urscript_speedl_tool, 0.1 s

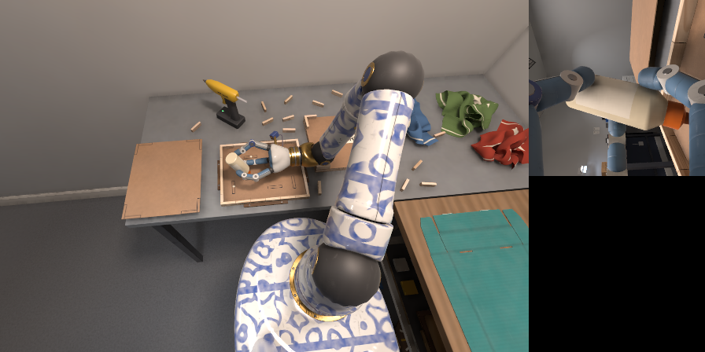R -73 617 399, -99 6 -10, 10 87 -49, 46, tips 0 -31 146, 25 15 145, -28 17 146. Base. Head -6 60. Camera 703, 0 87 50, 100 0 0

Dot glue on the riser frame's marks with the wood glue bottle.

speedl(in_tool([0.000, 0.000, 0.000, 0.00, 0.00, 0.00]), a=5)
rq_move(199)
set_thumb([0.000, 0.000, 0.000])
set_index([0.000, 0.000, 0.000])
set_middle([0.000, 0.000, 0.000])
set_base([0.000, 0.000, 0.00])
set_head([0.00, 0.00])
